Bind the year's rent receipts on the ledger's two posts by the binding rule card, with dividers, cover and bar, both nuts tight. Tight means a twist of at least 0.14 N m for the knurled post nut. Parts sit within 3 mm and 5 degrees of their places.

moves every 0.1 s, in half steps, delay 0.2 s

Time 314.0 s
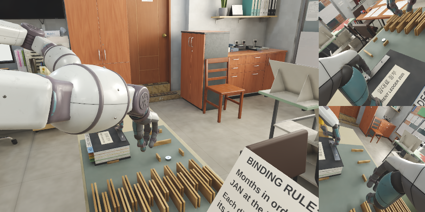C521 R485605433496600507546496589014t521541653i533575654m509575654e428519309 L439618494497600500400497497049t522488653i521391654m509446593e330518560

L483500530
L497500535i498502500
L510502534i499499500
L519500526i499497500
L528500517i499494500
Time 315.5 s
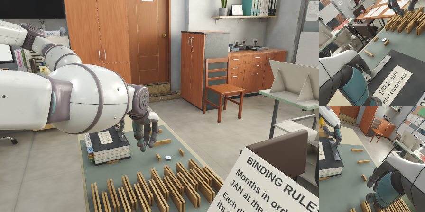C521 R485605433496600507546496589014t521541653i533575654m509575654e428519309 L440618495496600500400496497049t521488653i521391654m509446593e330519560

L472500521i499507501
L481500532i499507500
L496500540i498504500
L510502536i498500500
L522502526i499498500
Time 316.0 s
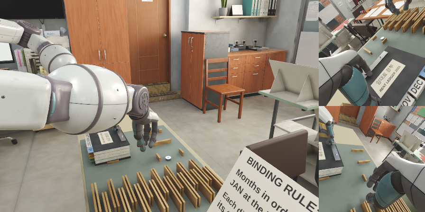C521 R485605433496600507546496589014t521541653i533575654m509575654e428519309 L433618497497600500400497497046t521488653i523398655m509446593e325515561

L529500516i499496500
L533498503i500495500
L534500490i500494500
L527500476i501494499e528514493
L519502468i501495499
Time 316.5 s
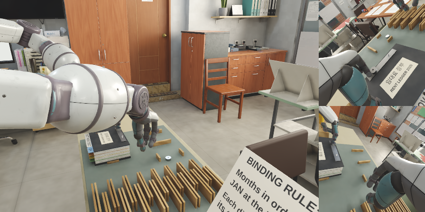C521 R485605433496600507545496589014t521541653i533575654m509575654e428519309 L438618503496600500400496496045t522488654i521400655m509446593e326515561

L504500466
L489502465i501501500
L481498474i501502501
L472498483i501505501
L469500498
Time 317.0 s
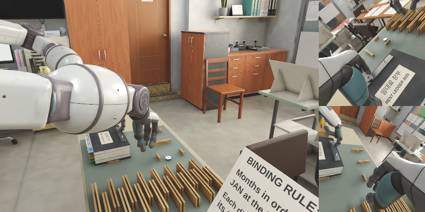C521 R485605433496600507546496589014t521541653i533575654m509575654e428519309 L441618496496600500400496496050t521488653i521391654m509446593e331519560

L466502510i499506500
L474500519i499504500
L483500530i498504500
L496500537
L508500535
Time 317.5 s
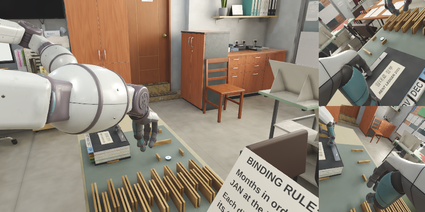C521 R485605433496600507546496589014t521541653i533575654m509575654e428519309 L434618495497600500400497497047t521488653i523397655m509446593e327516561

L521502528i499498500
L529500519
L533500503i499496499
L534500490i500494499
L527500476i500494499
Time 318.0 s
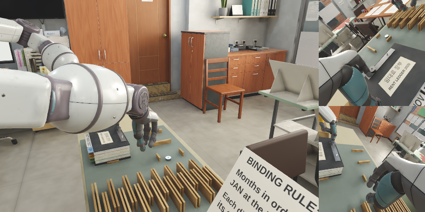C521 R485605433496600507545496589014t521541653i533575654m509575654e428519309 L436618503496600500400496497045t522488653i521401655m509446593e325514561

L519500468i500495500
L503500465
L492500465i501501501
L479500472
L471500481i502504501
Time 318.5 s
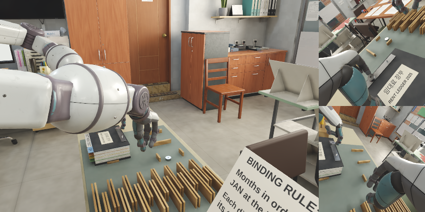C521 R485605433496600507546496589014t521541653i533575654m509575654e428519309 L442618498496600500400496496049t522488654i520392654m509446593e330518560

L467500497i501504500
L466500510i501506500
L474502522i500507500
L481500532i499505500
L496500537i497503500
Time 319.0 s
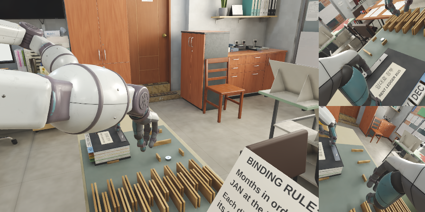C521 R485605433496600507546496589014t521541653i533575654m509575654e428519309 L436618494497600500400497497048t521488653i523393655m509446593e328517561

L508500535i498500500
L521502528i499498500
L530500517
L534500502i500497500
L534500490i500494500
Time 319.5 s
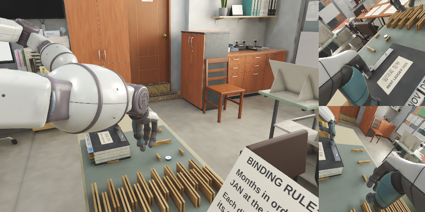C521 R485605434496600507545496589014t521541653i533575654m509575654e428519309 L435618502496600500400496497046t522488653i521399655m509446593e324514562

L535500477
L534500472i501495500
L522500477
Li501500500
Li500502500
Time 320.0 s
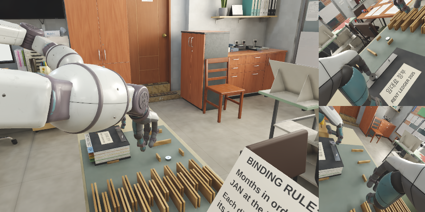C521 R485605433496600507546496589014t521541653i533575654m509575654e428519309 L443618500496600500400496496048t522488654i521394655m509446593e330519560

L499500501
hold
hold
L496500499
L489500498
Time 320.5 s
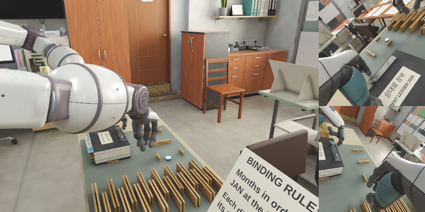C521 R485605433496600507546496589014t521541653i533575654m509575654e428519309 L444618499496600500400496497047t521488653i521396655m509446593e331520559

L481500488e497490503
L479500478
L475500477
L470500483i500504500
L467500497i500506500
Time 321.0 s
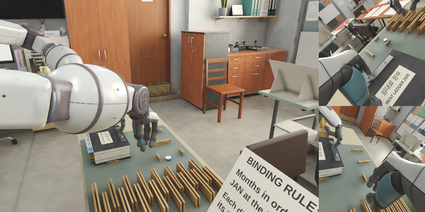C521 R485605433496600507546496589014t521541653i533575654m509575654e428519309 L442618496497600500400497497049t521488653i521392654m509446593e331519560

L465500508i500508500
L473500524
L483500533i499505500
L497500535
L508500532i499498500
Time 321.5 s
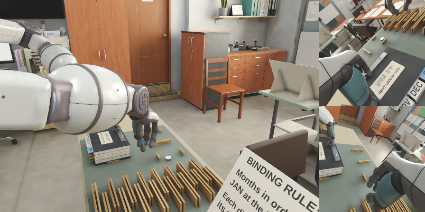C521 R485605433496600507546496589014t521541653i533575654m509575654e428519309 L434618495497600500400497497046t521488653i523398655m509446593e326516561

L519500526i500497500
L528500517i500496500
L531500502
L534500490i500495500
L529500478i500494500
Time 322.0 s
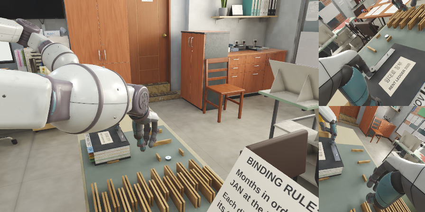C521 R485605433496600507545496589014t521541653i533575654m509575654e428519309 L436618503496600500400496497045t522488653i521400654m509446593e325514561

L520500470i501495500
L504500463i502498500
L492500465
L478500474i501502500
L471500484
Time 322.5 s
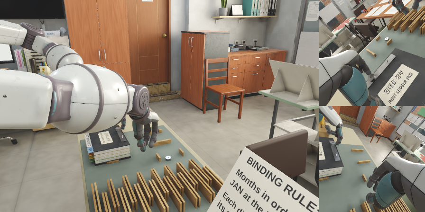C521 R485605433496600507546496589014t521541653i533575654m509575654e428519309 L442618498496600500400496496049t522488653i521392654m509446593e330519560

L469500498i500504501
L468500508i499506501
L472502521i499507501
L481502532i498506500
L494502538i497503499
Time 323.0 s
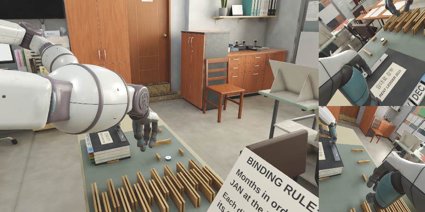C521 R485605433496600507546496589014t521541653i533575654m509575654e428519309 L436617494497600500400497497049t521488653i523393655m509446593e328517561

L508500535i498500499
L521500528i500498500
L529500516i500497500
L531500502
L532500492i500495500
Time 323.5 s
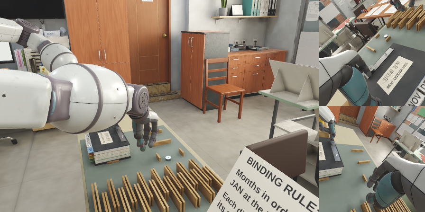C521 R485605434496600507545496589014t521541653i533575654m509575654e428519309 L435618502496600500400496497046t522488653i521398655m509446593e324514562

L528500479i501494500
L519500468
L504500463i502498500
L492500465e511504497
L478500474i501502500
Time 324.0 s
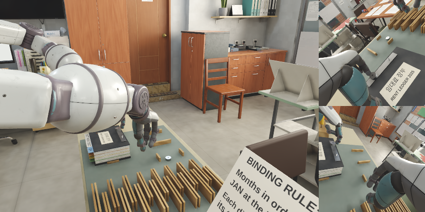C521 R485605434496600507546496589014t521541653i533575654m509575654e428519309 L442618500496600500400496496049t522488654i521393654m509446593e329518560

L470500483i500504500
L460502490i500504500
L460502493i499506500
L490502493i499506500
L525500488i499501500
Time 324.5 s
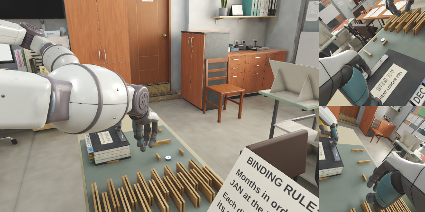C521 R485605433496600507546496589014t521541653i533575654m509575654e428519309 L437618494497600500400497497049t521488653i522392654m509446593e329518560

L547500497
L547500511
L537500531i500499500
L523500540
L510500531
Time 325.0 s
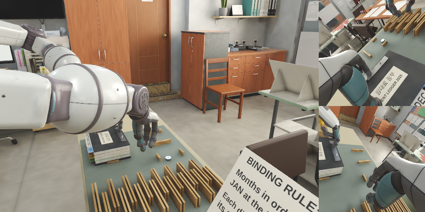C521 R485605433496600507546496589014t521541653i533575654m509575654e428519309 L441618493496600500400496497047t522488653i521397654m509446593e332520559

hold
hold
hold
hold
hold
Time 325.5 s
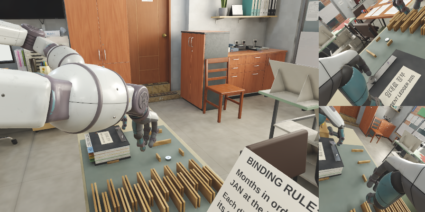C521 R485605433496600507546496589014t521541653i533575654m509575654e428519309 L444618499496600500400496497047t522488653i521396654m509446593e331519559

L493500499
L488500495
L484500485
L482498475
L476500475
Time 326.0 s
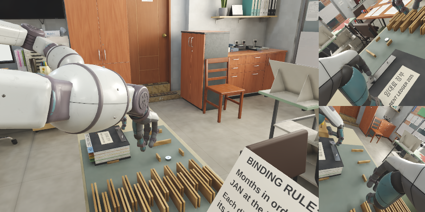C521 R485605433496600507545496589014t521541653i533575654m509575654e428519309 L443618499496600500400496497047t522488653i521396654m509446593e331519560

L472500483
L467500497i501504500
L466500510i500504500
L474500522i500504500
L483502530i499504500
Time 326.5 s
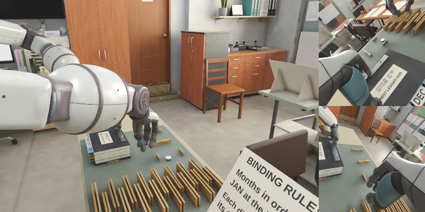C521 R485605433496600507546496589014t521541653i533575654m509575654e428519309 L437618494497600500400497497048t522488653i522394654m509446593e329518560

L496500537i498502500
L510500536i498499500
L521500536i499498500
L530500533i500495500
L537500513i500497500
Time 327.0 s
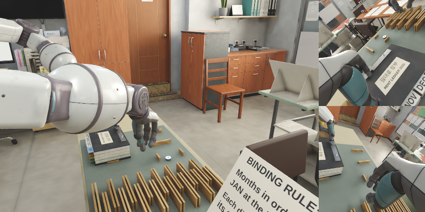C521 R485605433496600507545496589014t521541653i533575654m509575654e428519309 L434618501496600500400496497045t522488653i522401655m509446593e324514561

L542500493
L537500472
L527500462e532522492
L513500471e521512495
Le510502498
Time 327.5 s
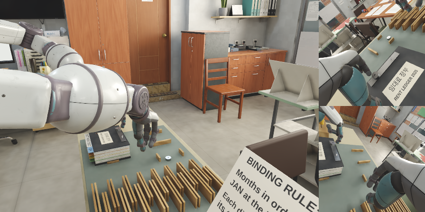C521 R485605433496600507546496589014t521541653i533575654m509575654e428519309 L443618502496600500400496497047t522488653i521396655m509446593e329518560

hold
hold
hold
hold
L503500500500492497500t500498496i500503494
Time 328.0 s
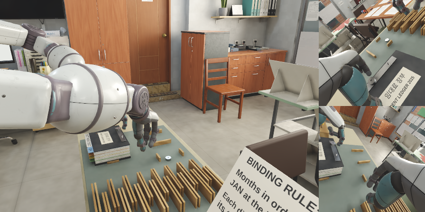C521 R485605433496600507546496589014t521541653i533575654m509575654e428519309 L445618499496600500400496497047t522488653i521396655m509446593e332519559

L506498500500484497500t501495491i501505492
L508498500501478496500i501504492
L511498500501474493500t500498495i501504492
L510502501501470493500t501497493i502504492
L510504504503470494500t502494490i502504492
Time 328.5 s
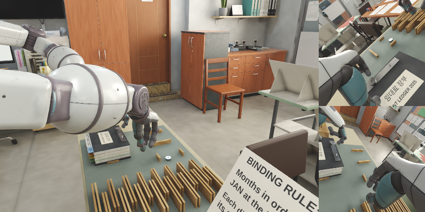C521 R485605433496600507546496589014t521541653i533575654m509575654e428519309 L446617499498600500401498487039t522483646i522401647m509446593e333521559

L509506505504470496500t501495490i501504493
L509508503504470496500t501495493i501504496
L506512503504470496500t500496497i501504498
L503516503503470497500i500504500
L503520503503470497500t500498500i501505500
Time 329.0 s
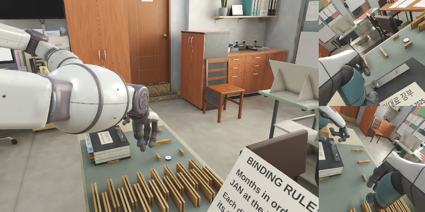C521 R485605433496600507546496589014t521541653i533575654m509575654e428519309 L448618500503600501408504461030t524477635i524408636m509446593e336526557

L501520501503470497500t500498500i501505500
L500518500503472500500t500497500i501505500
L500512500501472501500t500495500i500505500
L500506500501474501500i500505500e524518486
L499504499501478501500t500496500i500505500
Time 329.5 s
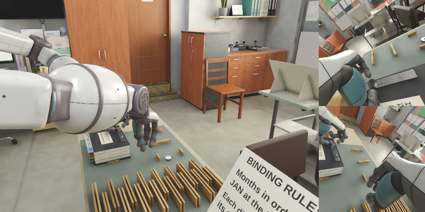C521 R485605433496600507546496589014t521541653i533575654m509575654e428519309 L449623500505600503421506438022t524473634i526415635m509446593e341534554

L499500499501488501500t500497500i501505500
L499502499501496501500t500497500i501505500
Lt500497500i501505500
Lt500496500i500501500
Lt500496500
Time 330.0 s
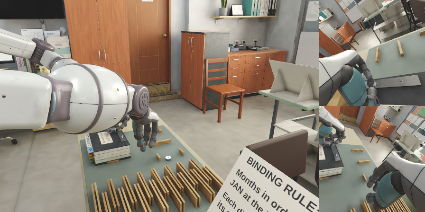C521 R485605433496600507546496589014t521541653i533575654m509575654e428519309 L449624500504600505432506427012t524467634i526422636m509446593e344537552

Lt500498498i500504498
Lt501492496i502511495m500500497
Lt501487494i503516492m500501496
L500500500500504500500t502485493i504517491
L500500500500534500500t502484493i503517491m500500496
L503500500499566499500m500500496
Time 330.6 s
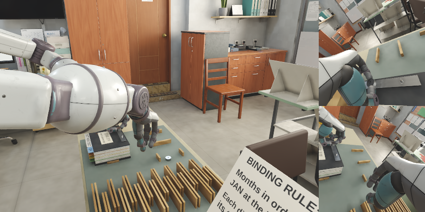C521 R485605433496600507546496589014t521541653i533575654m509575654e428519309 L449624500504600505432506427007t524463633i527425635m509446590e345537551

L503500500499584499500m500500496
L501498499497588500500m500500496
L501498499497584500500
L500500497497578500500m500500496
L500500497497568500500e490462510
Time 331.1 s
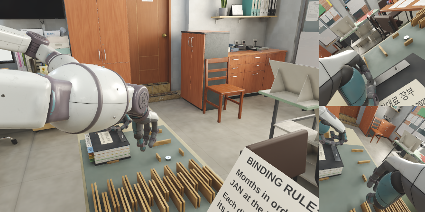C521 R485605433496600507546496589014t521541653i533575654m509575654e428519309 L450624500505600503404506472007t524463633i527425635m509446584e336527557

L500500497497556500500m500499497
L500500497497548500500
L500500497497546500500
L500498497499544501500m500499499e518480501
L499498499500540500500
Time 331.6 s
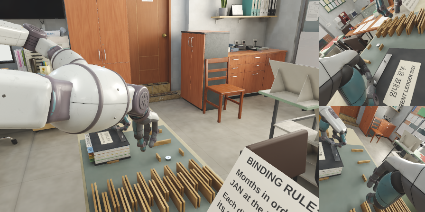C521 R485605433496600507546496589014t521541653i533575654m509575654e428519309 L450624500506600499404506528007t524462633i527425635m509445580e333519559

L499498499500538500500
L499498499500538500500
L500498497499540501500
L500498497500546503500e511532491
L500498497501554501500e512546487
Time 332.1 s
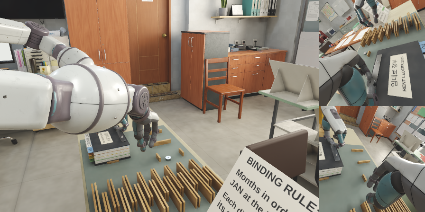C521 R485605433496600507546496589014t521541653i533575654m509575654e428519309 L450624499506600497421506561008t524462633i527425635m509444579e337517559

L500498497500560500500
L498498496500572500500
L498498496500582500500
L498498496500586503500
L498498496500586503500
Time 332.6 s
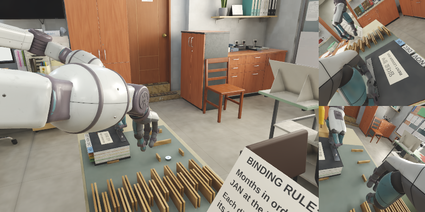C521 R485605433496600507546496589014t521541653i533575654m509575654e428519309 L450624499504600495460506591008t525462633i527425635m509444579e343526555

L498498496501588501500e585524456
L497498497503588500500
L497498497504588501500
L496498499504576501500
L497498500504546501500
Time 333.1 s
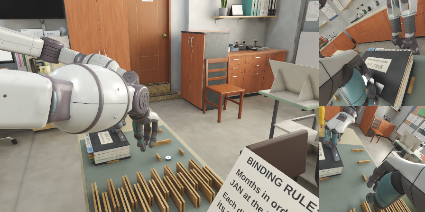C521 R485605433496600507546496589014t521541653i533575654m509575654e428519309 L450624498499600492535507593008t525463633i527425636m509444579e362535545

L499498501
hold
hold
Lt500489496i502512494
Lt500497499i500503499
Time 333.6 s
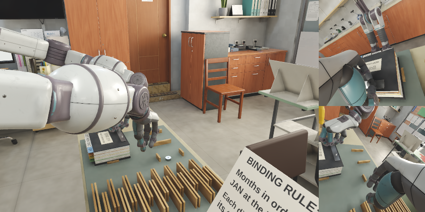C521 R485605433496600507546496589014t521541653i533575654m509575654e428519309 L449624497496600494566507575008t525463633i527426635m509444579e370537540

Lt500501500i500499500
L499498501500494500500
L500500500500466500500t500501499i500500499e475490521
L501500501500434500500t500501499i500500499
L500498503501416499500t501504500i500497500
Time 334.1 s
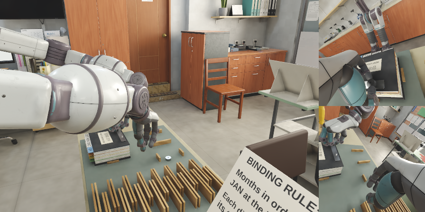C521 R485605433496600507546496589014t521541653i533575654m509575654e428519309 L449624497496600495564506576010t524464633i526424636m509444579e370537540

L500498503501412499500t501508500i499490499m500501505
L500498503499412499500t501508500i499489499m500500507e417472546
L502500504497410497500t500503500i499494499m500500507
L503498506498410496500t500498500i500499500m500500507
L499500504500414497500t499496501m500501506
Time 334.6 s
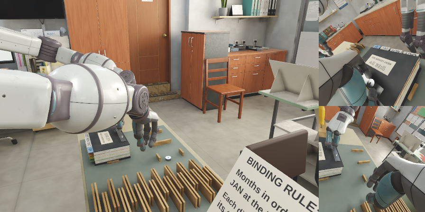C521 R485605433496600507545496589014t521541653i533575654m509575654e428519309 L450624498499600495503505600021t525472633i526416635m509445583e354532550

L499500504500426497500m500501506e446456526
L499500504498436496500t500498500
L500498503498444496500
L496502502499450499500
L499500501500454497500
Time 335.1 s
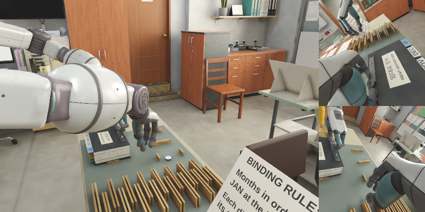C521 R485605433496600507546496589014t521541653i533575654m509575654e428519309 L450623499503600496438505578019t524469634i526415635m509446592e339523557

L500500500500458497500
L499500499500460497500e483502503
L497500500501460499500e476516502
L499500501501456499500
L499498501501454499500
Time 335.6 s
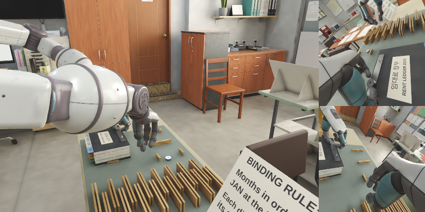C521 R485605433496600507546496589014t521541653i533575654m509575654e428519309 L450624499505600497412506547018t524468633i526415635m509446593e334520559

L500498500501452499500
L500500500503444500500
L499502501503432500500
L499500501501422499500
L497500500501418499500
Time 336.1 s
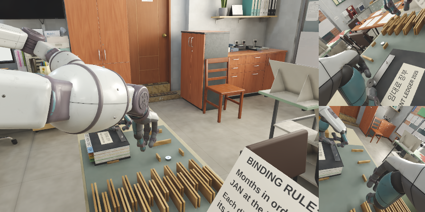C521 R485605433496600507546496589014t521541653i533575654m509575654e428519309 L450624500505600499400505507018t524468633i526415635m509446593e331525559

L497500500503414500500
L499502499504412501500
L497502497506430503500
L497500497506464503500
hold
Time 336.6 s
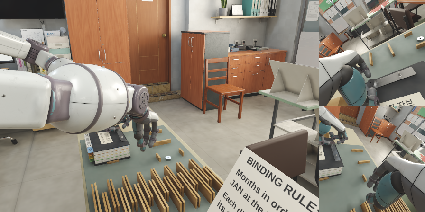C521 R485605433496600507546496589014t521541653i533575654m509575654e428519309 L449624500506600502421506439018t524468633i526415635m509446593e337540553

L500500500
hold
Lt500498500i500503500
L499500499500504500500t500496500i500504500
L499500499500506500500i500504500
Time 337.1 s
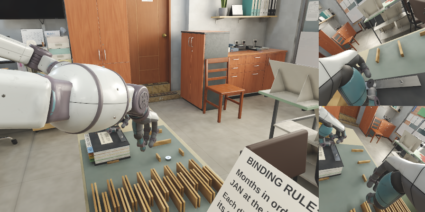C521 R485605433496600507546496589014t521541653i533575654m509575654e428519309 L449624500504600505432506427018t524468633i526415635m509446593e340545550

Li501504500
L499500501500504500500t500498500i501504500
Lt500503500i501504500
Li500504500
L500500500500502500500i500504501
